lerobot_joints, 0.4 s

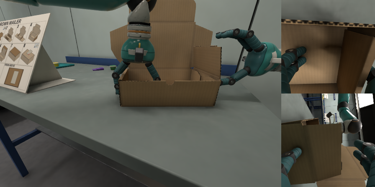R joints 53 48 -15 66 141 -86 -84, 541 -189 119, -5 100 2, 2 -2 100, 105, tips 0 -63 145, 12 59 147, -12 60 147. L joints 100 36 -72 83 82 -92 -18, 531 41 24, 5 7 -100, -6 100 7, 88, tips 0 54 146, 12 -51 147, -12 -53 147. Torso joints 437. Base. Head 4 22. Camera 195 6 152, 92 6 -38, 6 -100 0
{"right_j1.pos": 52.8, "right_j2.pos": 48.1, "right_j3.pos": -15.1, "right_j4.pos": 66.1, "right_j5.pos": 141.2, "right_j6.pos": -85.8, "right_j7.pos": -83.9, "right_grip.pos": 84, "right_thumb_x.pos": 0.0, "right_thumb_y.pos": -63.3, "right_thumb_z.pos": 145.0, "right_index_x.pos": 11.5, "right_index_y.pos": 59.0, "right_index_z.pos": 146.6, "right_middle_x.pos": -11.5, "right_middle_y.pos": 59.6, "right_middle_z.pos": 146.7, "left_j1.pos": 99.9, "left_j2.pos": 35.7, "left_j3.pos": -72.1, "left_j4.pos": 83.1, "left_j5.pos": 82.2, "left_j6.pos": -91.8, "left_j7.pos": -18.1, "left_grip.pos": 70, "left_thumb_x.pos": 0.0, "left_thumb_y.pos": 53.7, "left_thumb_z.pos": 145.9, "left_index_x.pos": 11.5, "left_index_y.pos": -51.0, "left_index_z.pos": 146.7, "left_middle_x.pos": -11.5, "left_middle_y.pos": -52.7, "left_middle_z.pos": 146.8, "t1.pos": 437.3, "forward.pos": 0.0, "left.pos": 0.0, "turn_left.pos": 0.0, "pan.pos": 3.5, "tilt.pos": 22.2}

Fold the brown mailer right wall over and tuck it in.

{"right_j1.pos": 53.6, "right_j2.pos": 46.9, "right_j3.pos": -16.2, "right_j4.pos": 64.2, "right_j5.pos": 139.4, "right_j6.pos": -86.4, "right_j7.pos": -85.4, "right_grip.pos": 59, "right_thumb_x.pos": 0.0, "right_thumb_y.pos": -50.2, "right_thumb_z.pos": 145.2, "right_index_x.pos": 11.5, "right_index_y.pos": 39.7, "right_index_z.pos": 146.6, "right_middle_x.pos": -11.5, "right_middle_y.pos": 40.1, "right_middle_z.pos": 146.7, "left_j1.pos": 99.9, "left_j2.pos": 34.8, "left_j3.pos": -73.2, "left_j4.pos": 82.5, "left_j5.pos": 81.3, "left_j6.pos": -92.0, "left_j7.pos": -17.6, "left_grip.pos": 76, "left_thumb_x.pos": 0.0, "left_thumb_y.pos": 53.6, "left_thumb_z.pos": 145.8, "left_index_x.pos": 11.5, "left_index_y.pos": -63.9, "left_index_z.pos": 145.9, "left_middle_x.pos": -11.5, "left_middle_y.pos": -53.1, "left_middle_z.pos": 146.8, "t1.pos": 436.6, "forward.pos": -0.1, "left.pos": 0.0, "turn_left.pos": 0.0, "pan.pos": 3.5, "tilt.pos": 22.0}
